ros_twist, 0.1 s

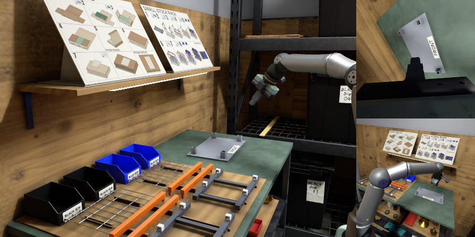R 526 -331 1071, 56 -7 -83, -78 30 -55, 0. Base. Camera 176 1080 1319, 45 -86 -22, -89 -46 0

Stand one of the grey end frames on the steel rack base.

twist: {linear: {x: 0.125, y: -0.047, z: -0.127}, angular: {x: -0.54, y: 0.35, z: -0.01}}
gripper: {position: 0.000}
cmd_vel: {linear: {x: 0.000, y: 0.000}, angular: {z: 0.00}}
